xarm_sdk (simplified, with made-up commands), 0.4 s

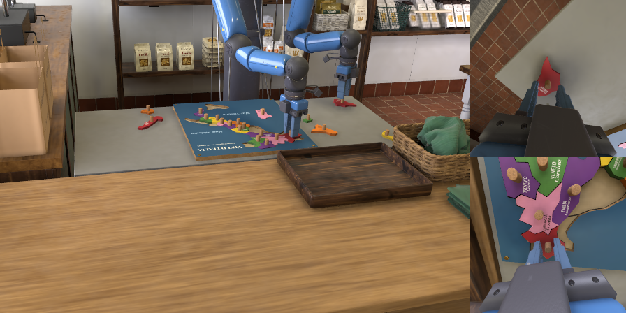R 563 -85 18, 0 0 -100, -98 -20 0, 25. L 300 277 32, 0 0 -100, 57 -82 0, 38. Base. Camera 2026 -867 719, -84 33 -44, 35 94 4
right.set_servo_cartesian([563.4, -85.5, 18.4, 179.8, 0.2, -78.3])
right.set_gripper_position(230)
left.set_servo_cartesian([300.1, 276.9, 32.0, 179.9, 0.0, 34.7])
left.set_gripper_position(340)
base.move(0.0, 0.0, 0.0)

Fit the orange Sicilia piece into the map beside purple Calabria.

right.set_servo_cartesian([562.0, -79.9, 42.1, 179.8, 0.2, -76.8])
base.move(0.0, -0.1, 0.0)
